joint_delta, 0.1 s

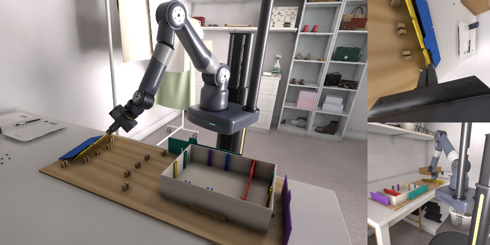R joints 8 54 98 -100 33 51, 549 -190 69, 39 -59 -71, 37 -60 71, 2. Torso joints 496. Base. Camera 955 624 452, -68 -64 -36, -69 72 4

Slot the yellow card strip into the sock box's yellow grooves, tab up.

R492496508504504503498 B500500500
